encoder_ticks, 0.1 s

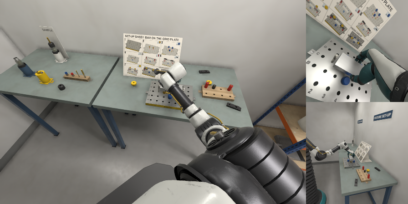R joints 15 33 90 7 -78 45, 486 -502 91, 0 0 -100, 70 -72 0, 44, tips 15 16 125, 24 75 125, 6 75 125, -10 43 56, -22 42 51. Torso joints 441. Base. Head -35 50. Camera 55 -51 679, 52 -37 -77, -58 -81 0
2213,2423,3071,2125,1161,2562,44,15,16,125,24,75,125,6,75,125,-10,43,56,-22,42,51,441,0,0,2048,1645,2621

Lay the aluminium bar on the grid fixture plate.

2215,2420,3067,2122,1163,2561,29,17,46,117,22,59,122,6,60,120,-10,43,56,-21,41,51,441,0,0,2048,1645,2621
